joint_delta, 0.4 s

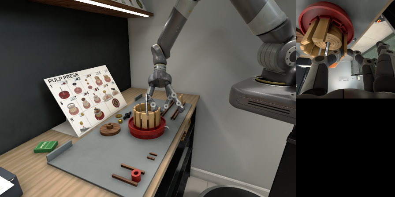R joints -50 36 -31 116 35 74 101, 398 298 127, -37 38 -85, -76 -65 4, 4, tips 0 -15 175, 30 98 176, 0 12 178, -30 102 174. Torso joints 797. Base. Camera -89 778 429, 71 -61 -35, -65 -76 -2

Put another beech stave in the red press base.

R505470486490454533513511t500493500i500506496m500507500r500508495 B500500500
